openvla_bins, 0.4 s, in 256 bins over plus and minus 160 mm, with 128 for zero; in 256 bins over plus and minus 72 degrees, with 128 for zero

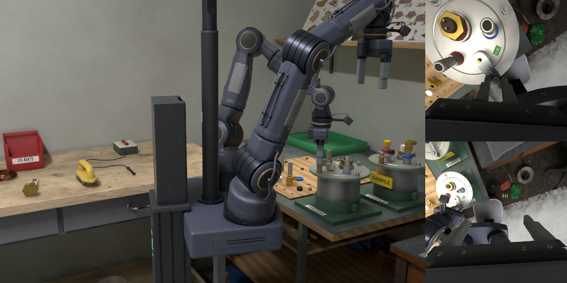R 456 -171 1311, 1 97 24, 20 24 -95, 110. L 370 65 1579, 0 97 24, -27 23 -93, 21. Base. Camera 655, -1 -97 -25

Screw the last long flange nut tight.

128 128 128 128 128 128 255 128 128 128 127 42 106 49 128 128 128
